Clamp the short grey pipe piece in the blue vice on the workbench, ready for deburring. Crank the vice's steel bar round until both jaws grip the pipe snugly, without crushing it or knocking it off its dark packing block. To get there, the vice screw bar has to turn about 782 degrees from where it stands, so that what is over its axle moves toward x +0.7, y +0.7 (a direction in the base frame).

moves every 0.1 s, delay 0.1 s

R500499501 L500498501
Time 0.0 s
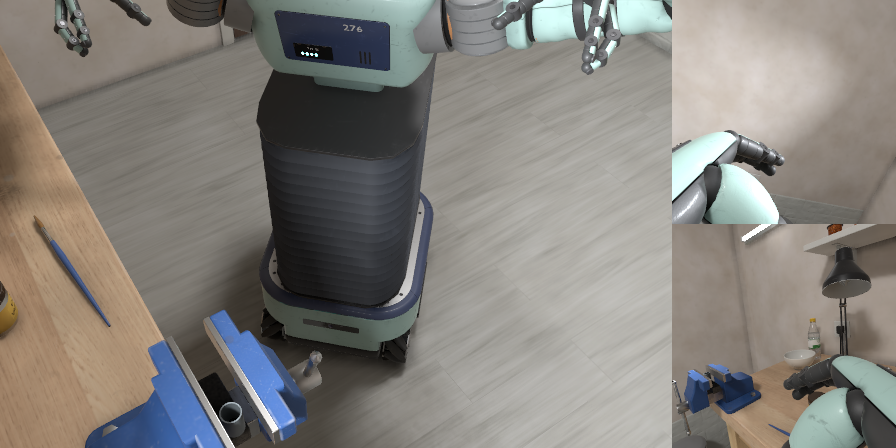C549 R432618437563556447447481417081t513490603i518589604m503590605e381615543 L552594395439541432427503568081t513510603i518411604m503411605e621617458

Lt506497501i500497499m500499500
Lt531478501i501492497m500492499
Lt548452489i503479488m500481496
R500498502 Lt542431472i504474481m500470487
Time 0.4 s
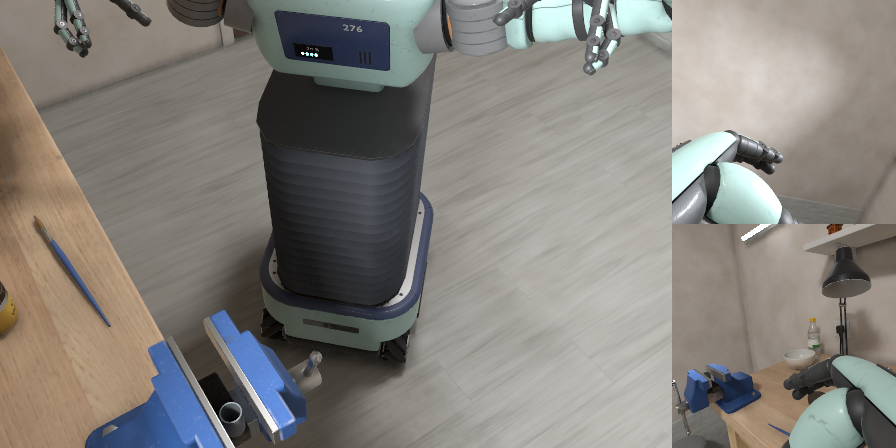C549 R432618437563557447447481417081t513490603i518589604m503590605e381615543 L552594395439541432427503568077t542491604i519403601m503402604e621617457

Lt510425460i504477481m500471483
Lt488444467m500485489
Lt485471482i501496496m500492493
Lt490491496i500498498m500498498
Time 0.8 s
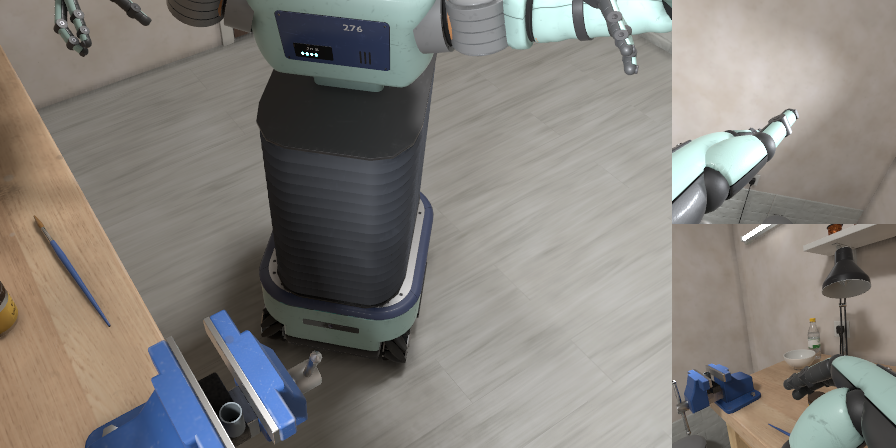C549 R432618437563557447447481417081t513490603i518589604m503590605e381615543 L552594395439541432427503568027t557419565i522382585m503376590e621617457

Lt496503506i501506505m500518512
Lt491510512i502515512m501567514
Lt484515514i502521515m501589482
Lt480515510i501516510m501568452
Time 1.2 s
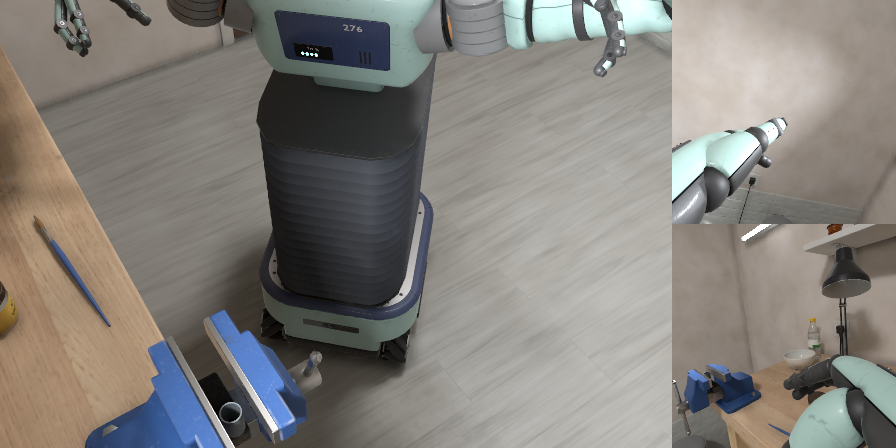C549 R432618437563557447447481417081t513490603i518589604m503590605e381615543 L552594395439541432427503568004t546421572i524392593m504418606e621617457

Lt485508505m500528453
Lt492505501i500506503
Lm500500493
Lt499503501i500503501
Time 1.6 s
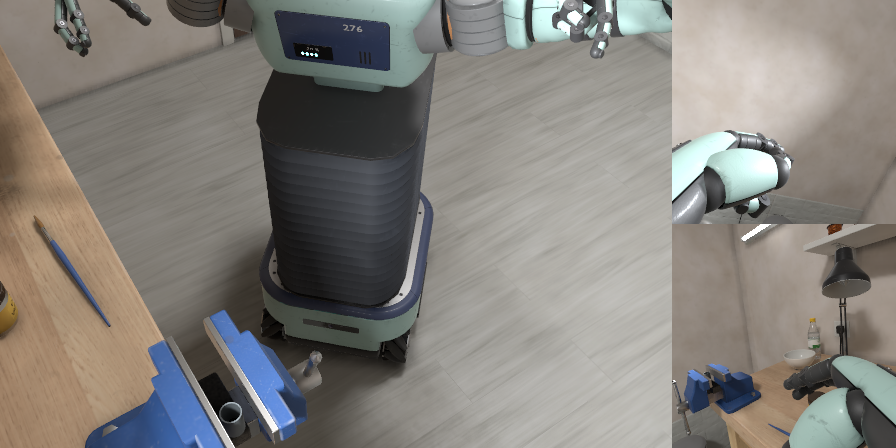C549 R432618437563557447447481417081t513490603i518589604m503590605e381615543 L552594395439541432427503568000t528432579i524405601m504466555e621617457

L496502493498503498500t500502500
L488507480496507496500t500501500
L481513469494510494500
L478519462493512493500
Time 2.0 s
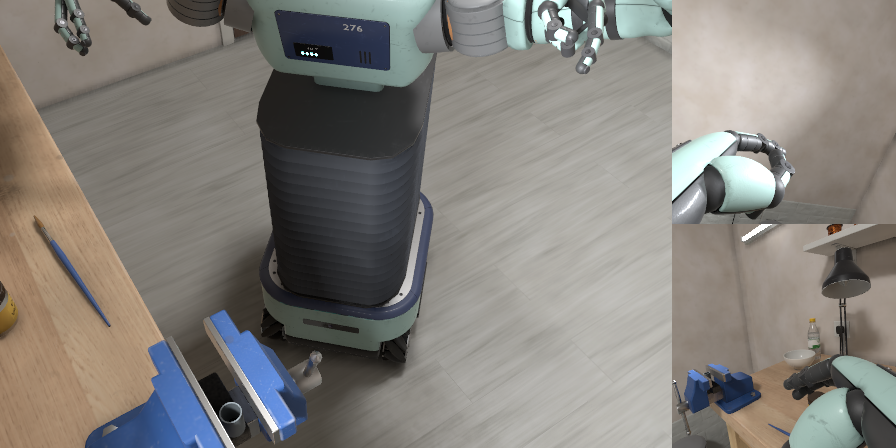C549 R432618437563557447447481417081t513490603i518589604m503590605e381615543 L549596389436541435432509573000t528434579i524408602m504467554e621618456

L476527463492513493500
L476534469492513493500
L476539475492513493500
L476541480492512493500
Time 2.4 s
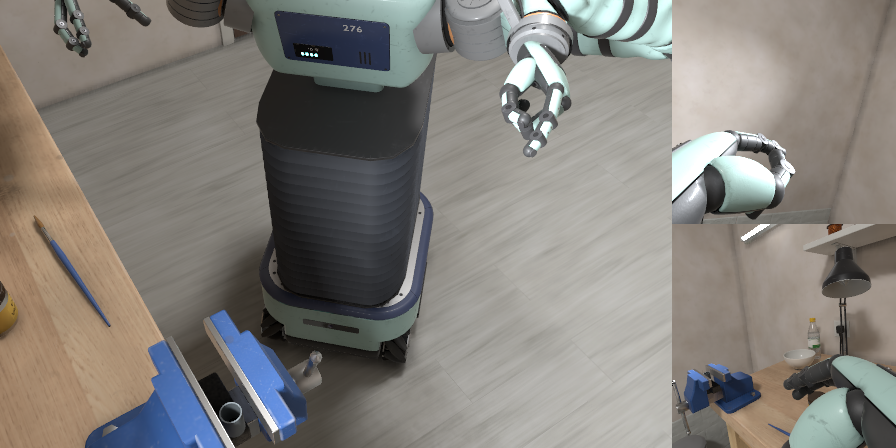C549 R432618437563557447447481417081t513490603i518589604m503590605e381615543 L538610374429543444449524582000t528434579i524408602m504467554e619624449

L476544484492512493500
L476545488493512493500
L476543493493512493500
L475539499493512493500e489553481
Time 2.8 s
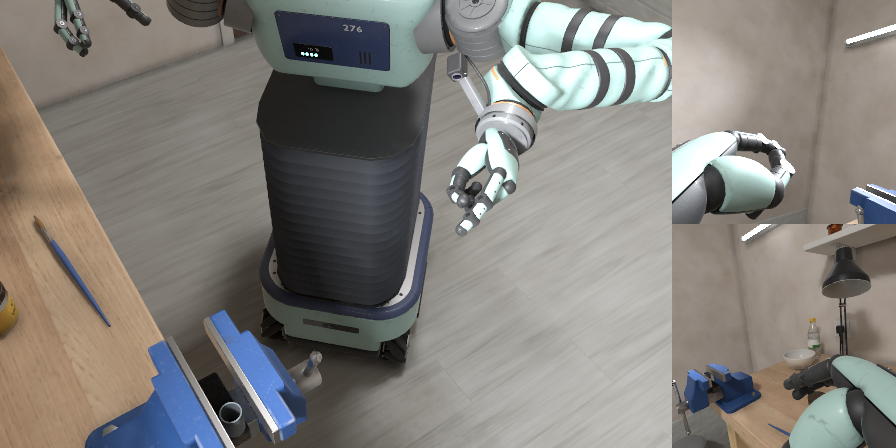C549 R432618437563557447447481417081t513490603i518589604m503590605e381615543 L525632367424545453470540587000t528434579i524408602m504467554e616636441

L476537503494512493500e479592479
L478539503493512494500e473597487
L475540501492513493500e475565495
L468534491492513492500
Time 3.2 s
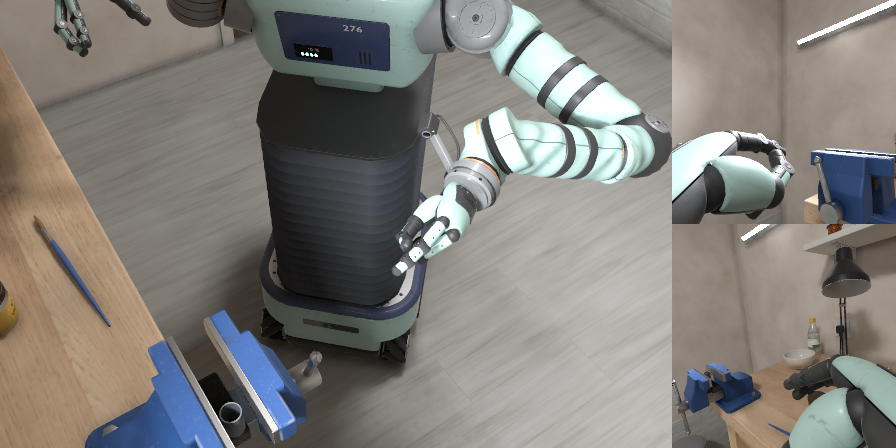C549 R432618437563557447447482417081t513490603i518589604m503590605e381615543 L514649368422550463492551586000t528434579i524408602m504467554e607669436

L465525482492513492500
L469516482494511494500
L477507486496508496500
L489501492497504498500
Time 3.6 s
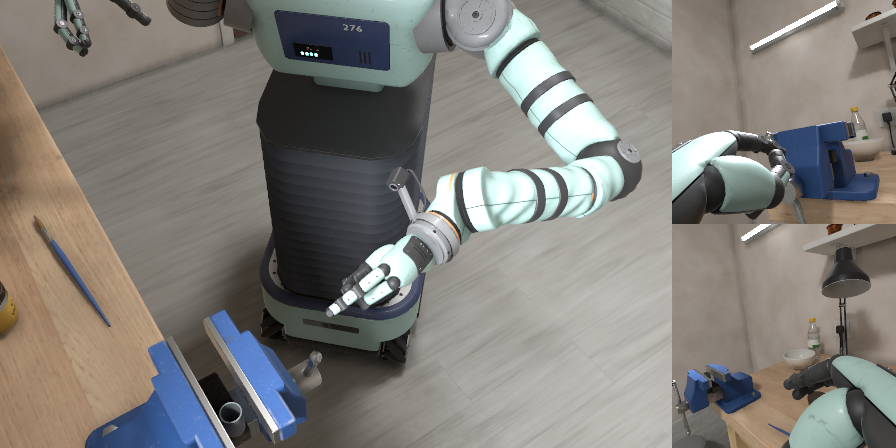C549 R432618437563557447447481417081t513490603i518589604m503590605e382615543 L501658361421554471511559580000t528434579i524408602m504467554e598670429

R501498501
hold
hold
hold
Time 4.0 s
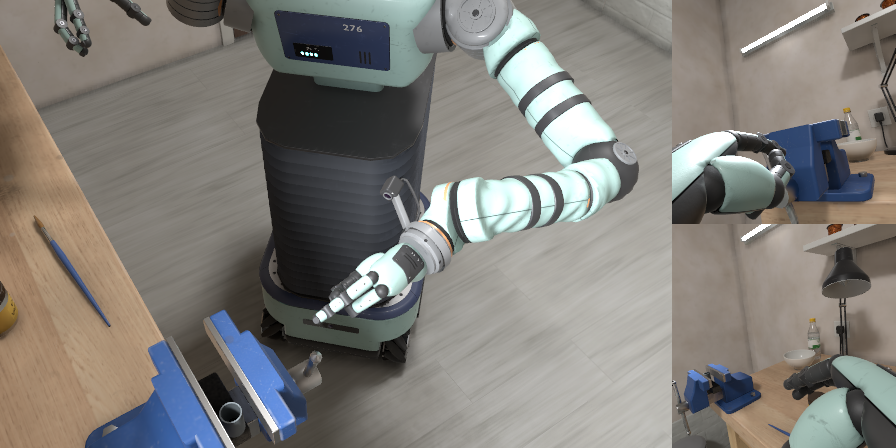C549 R432618437563557447447481417081t513490603i518589604m503590605e381615543 L500658360421554471512560579000t528434579i524408602m504467554e598670429

hold
L500497502
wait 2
L500499500
L493501493
L485502486501500499500
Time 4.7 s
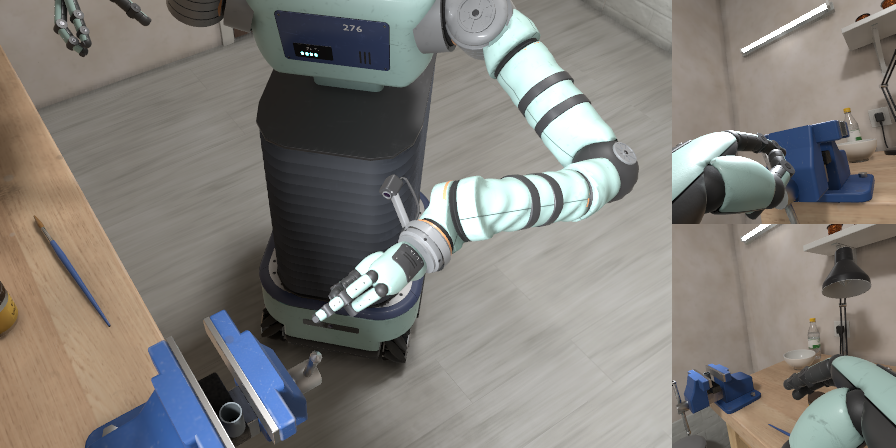C549 R432618437563557447447481417081t513490603i518589604m503590605e381615543 L500658360421554471512560579000t528434579i524408602m504467554e596670428

L484499482
L488496481
L498495480
L509498479
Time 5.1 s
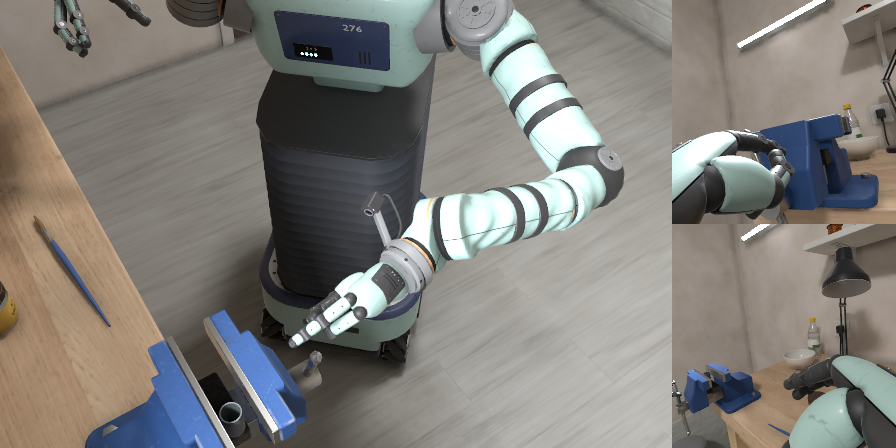C549 R432618437563557447447482417081t513490603i518589604m503590605e381615543 L494658352422555472513559580000t528434579i524408602m504467554e590668424

L518508473
L521520469
L519536473i497498500
L511548484i496499500
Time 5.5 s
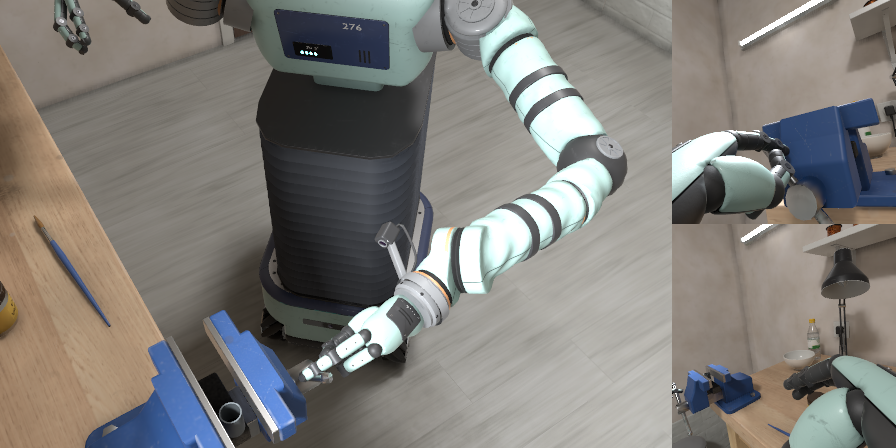C549 R432617438563556446447481418081t513490603i518589604m503590605e381615543 L499662342421555472514560579000t528434579i529409602m504467554e590661422

L499551501i495501501
L488547518i493504502
L479533532i493507503
L474517540i493511505
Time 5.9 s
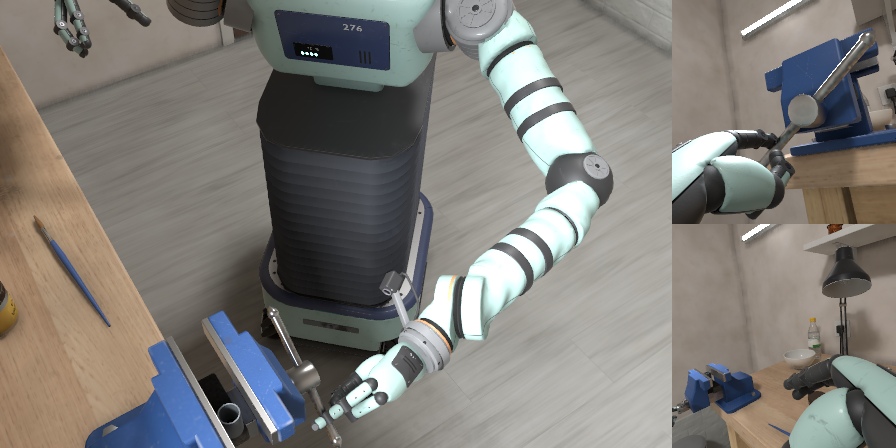C549 R432618437563557447447482417081t513490603i518589604m503590605e381615543 L498683343422555471513560579000t528434579i526399598m504467554e586680427

L473495541i496512505
L475475538i498512505
L481459528i503508503
L489449515i506507503
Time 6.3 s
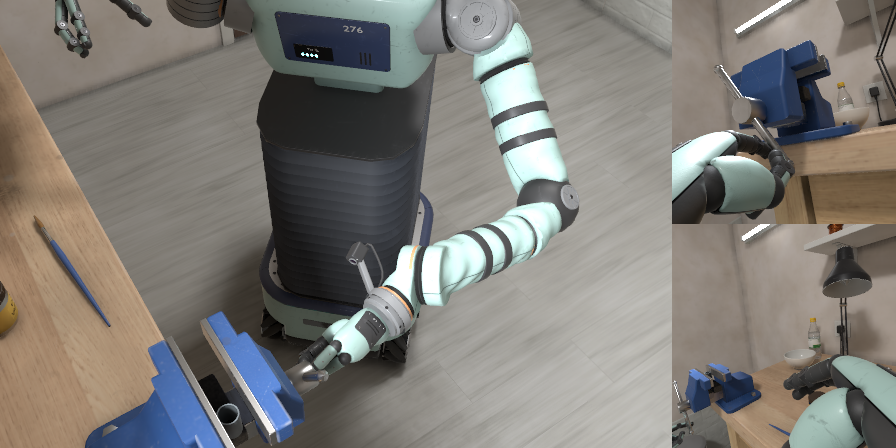C549 R433618437563557447447482417081t513490603i518589604m503590605e381615543 L489681356422555472512558581000t528434579i516407601m504467554e582690432

L501447498i507503501
L511452483i508499500e504466482
L519467470i507492498
L524484462i505486497
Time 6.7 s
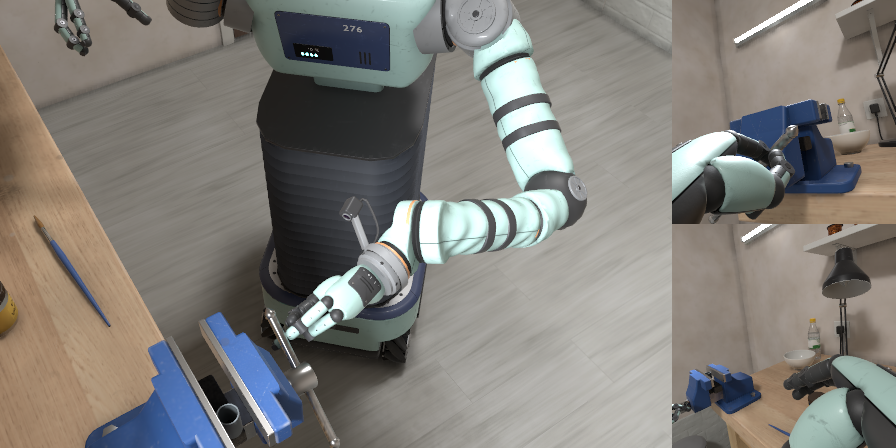C549 R432618437563556447447481417081t513490603i518589604m503590605e382615544 L489662355422556472512558581000t528434579i519424606m504467554e582680426

L525505459i505483496
L524523462i503481496
L517539473i503484495
R501499500 L509548487i499491497
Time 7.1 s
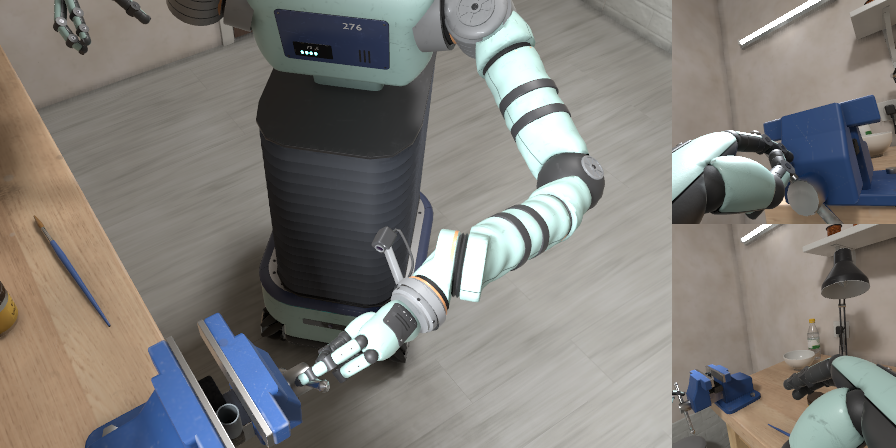C549 R432618438563556447447481418081t513490603i518589604m503590605e381615543 L498663340421555472514560579000t528434579i529414604m504467554e585670423

L497550505i496494498
L487544521i494498500
R501498500 L477530534i493502502
L472513541i493505504
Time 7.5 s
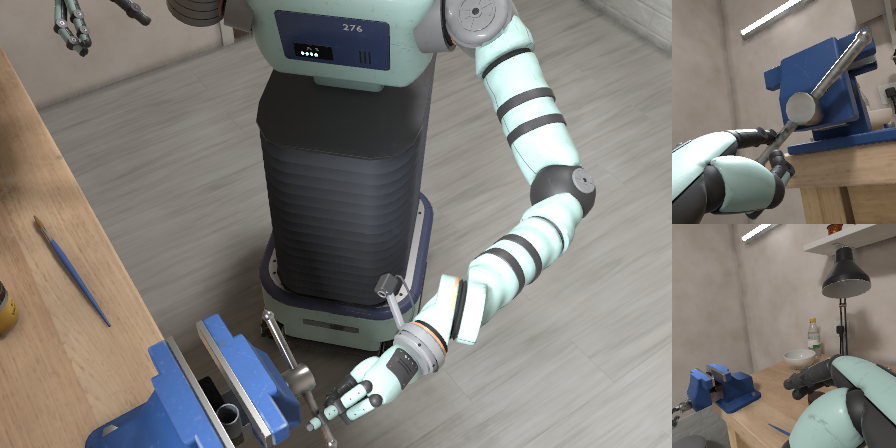C549 R432618437563557447447481417081t513490603i518589604m503590605e381615543 L498681341421555471512560579000t528434579i531394594m504467554e583680426

L472491542i495509506e480534518
L475472538i499512507e482518509
L482457526i502514507
L491448512i507512506
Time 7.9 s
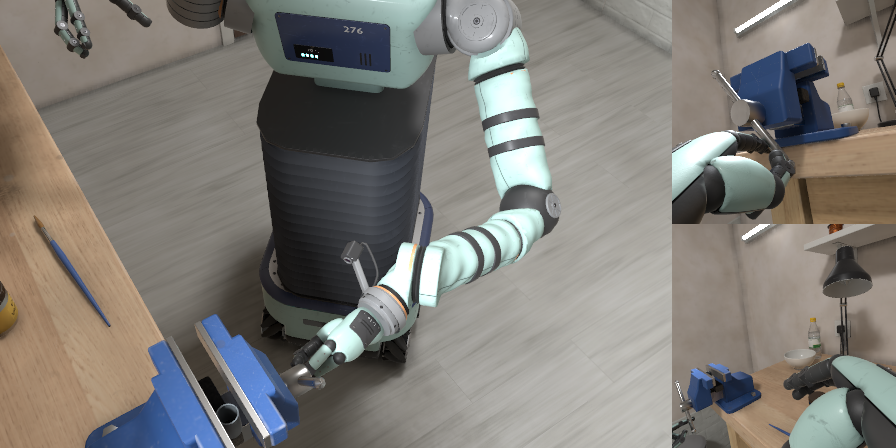C549 R433618437563557447447482417081t513490603i518589604m503590605e382615543 L488680356422555472511558581000t528434579i515397597m504467554e576695434

L502447495i508510504
L512454480i509504501
L521470468
R500500500 L526488460i505494498
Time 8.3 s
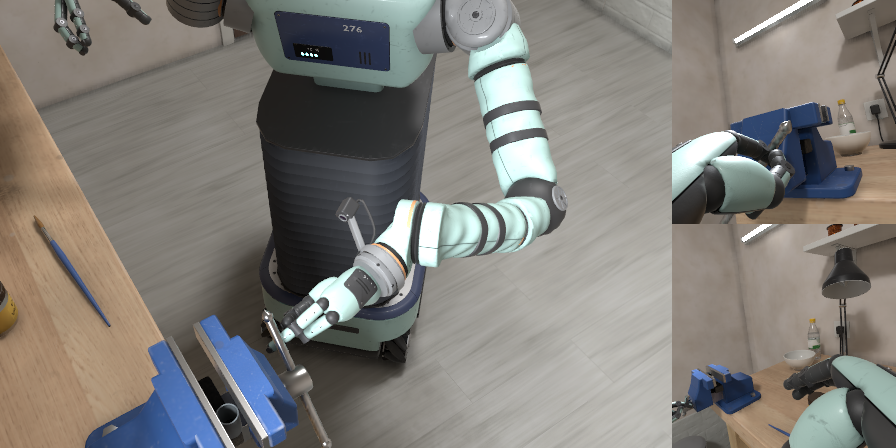C549 R432617438563556447447481418081t513490603i518589604m503590605e382615544 L488661354422555472512558581000t528434579i520422606m504467554e576684426

L526509459i504489498e508478492
L523526464i503486497e510480494
L516533476e509486497
L510534487i497492498e504497500
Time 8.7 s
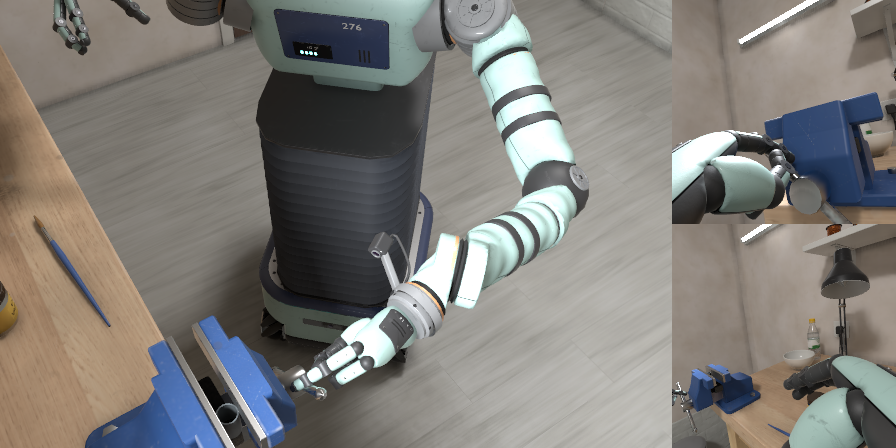C549 R432618438563556447447481417081t513490603i518589604m503590605e381615543 L497663339421555472513560579000t528434579i530417604m504467554e581674423

L504526496i496493498e500505502
L501519502i495495499e499508502
L500512504i495498499e498506502
L499507504i495500500
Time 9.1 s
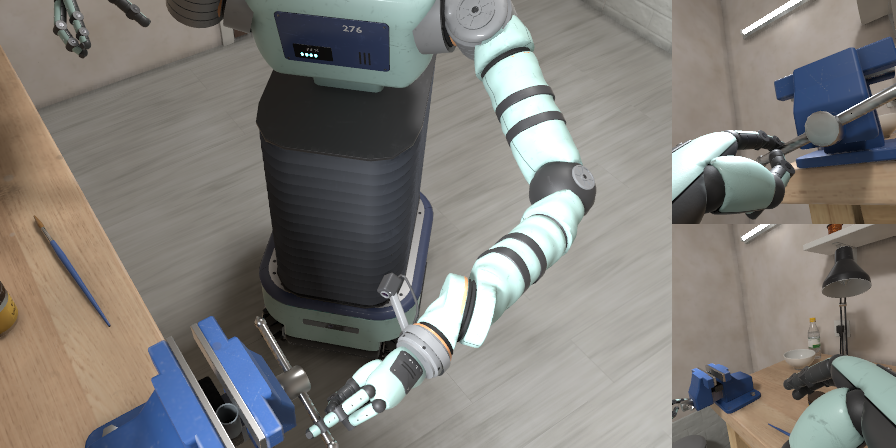C549 R432618437563557447447482417081t513490603i518589604m503590605e382615543 L499675335422555471513559580000t528434579i528403600m504467554e582675423

Li496501500
R501499501 L500501502i496501501
Li496503502
Li497504502
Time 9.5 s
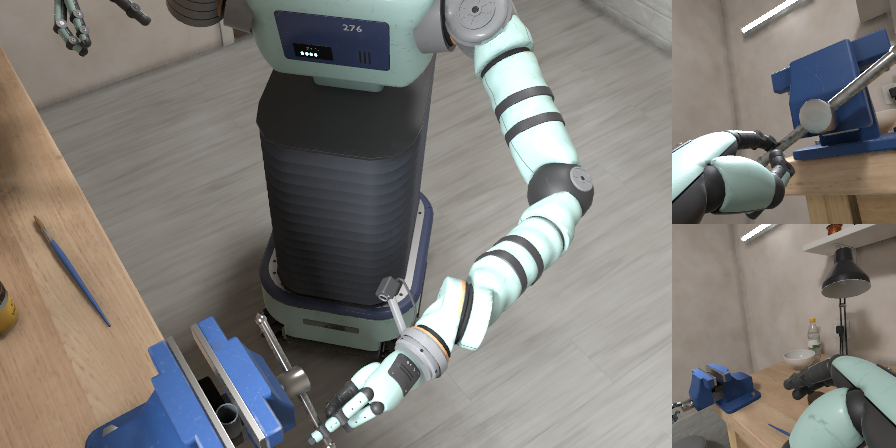C549 R432618437563556447447481417081t513490603i518589604m503590605e382615543 L499677336422555472513559580000t528434579i525401599m504467554e582675423

Li498505503
Li499505503
Li499506503
Li499507503
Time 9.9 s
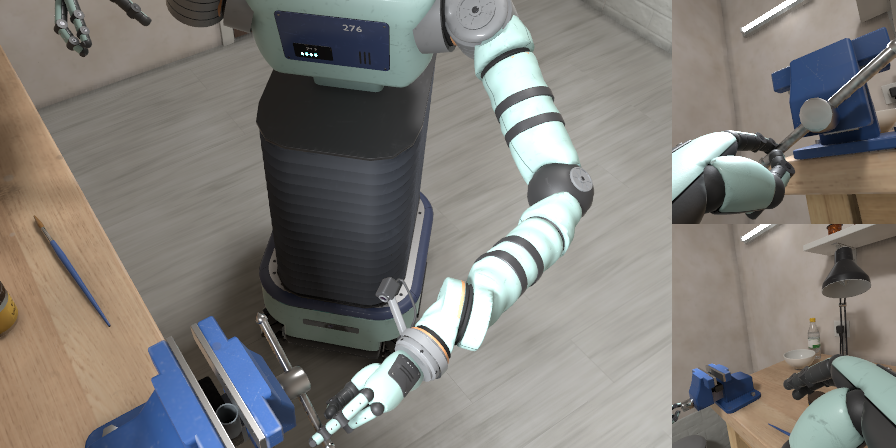C549 R432618437563556447447481417081t513490603i518589604m503590605e382615543 L499677336422555472513559580000t528434579i523403600m504467554e582675423

L500500503i499507503
L499502504i499507502
L499503504i500506502
L499503504i500507502
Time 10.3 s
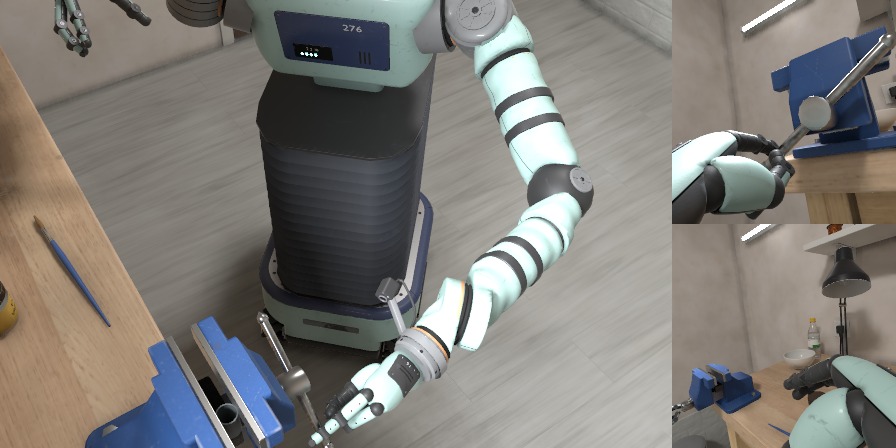C549 R432618437563556447447481417081t513490603i518589604m503590605e381615543 L498678336422555472513559580000t528434579i523406602m504467554e582676424

L499502504i500507502e500499499
L500501504i500508502e501497499
R500498501 L500501504e501498499
L500501504
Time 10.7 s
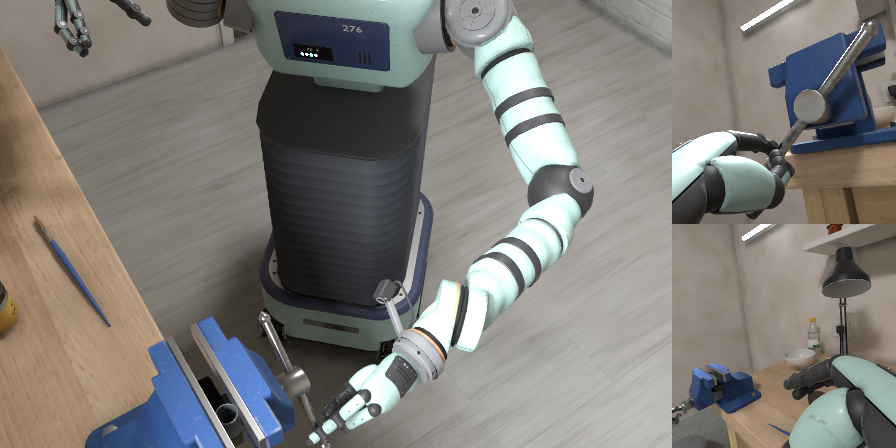C549 R432618437563556447447481417081t513490603i518589604m503590605e381615543 L498679337422555472513559580000t528434579i524408602m504467554e582676424

L499501504
L499500504i499508503
L499501505
hold
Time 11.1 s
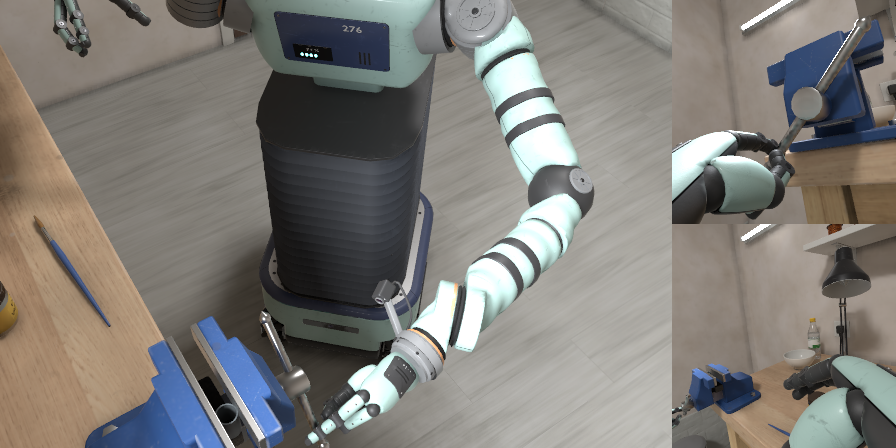C549 R432618437563557447447481417081t513490603i518589604m503590605e381615543 L498680337422555472512559580000t528434579i524407601m504467554e582676424

hold
hold
L505493502
L512488502i499510504
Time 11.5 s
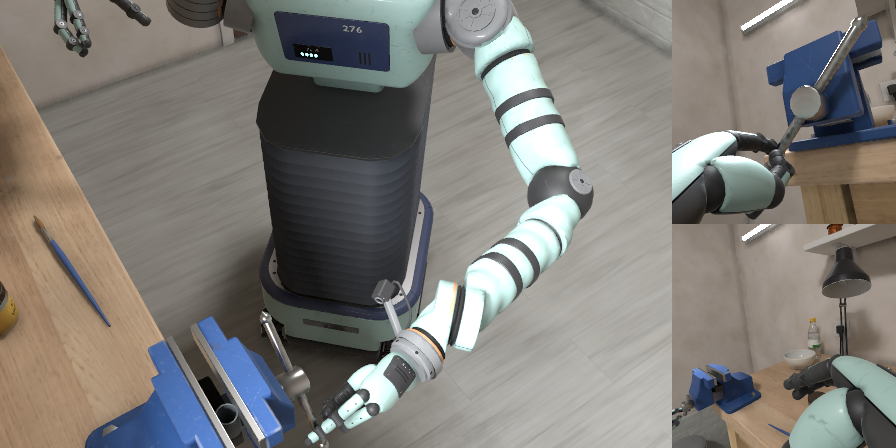C549 R432618437563557447447481417081t513490603i518589604m503590605e381615543 L498680337422555472512559580000t528434579i524406601m504467554e582677424

L521487509
L530489518i500506502
L536488523i501498499
L537485526i501495498
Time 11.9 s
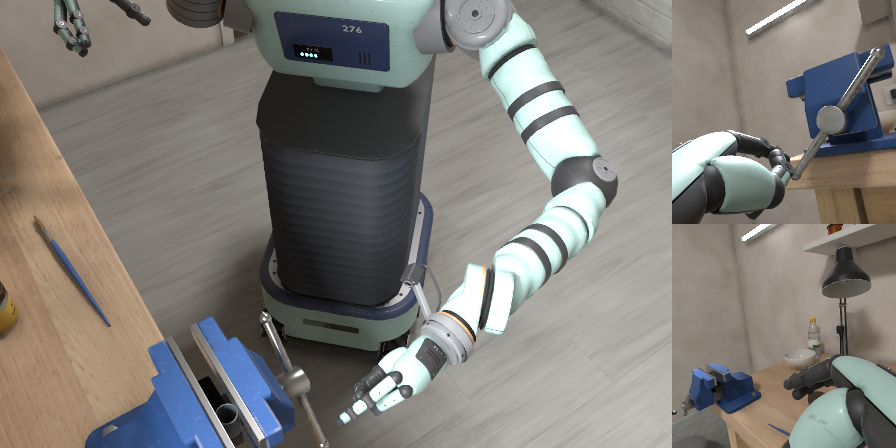C549 R432618437563556447447481417081t513490603i518589604m503590605e381615543 L509676342422555471512559580000t528434579i523416605m504467554e591675427

L534482525i500494498
L528480521i500495498
L515486513
L504494506
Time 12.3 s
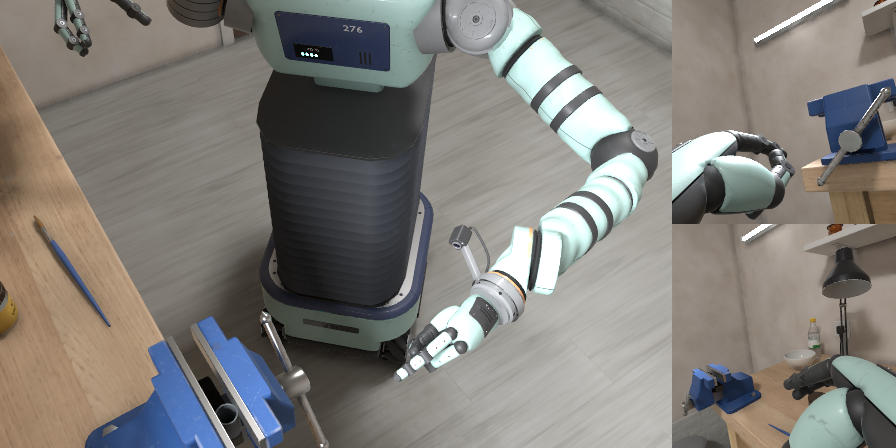C549 R432618437563556447447481417081t513490603i518589604m503590605e381615543 L522669350422555471512559580000t528434579i524409602m504467554e607670435

hold
Li500499500
hold
hold
L500498502
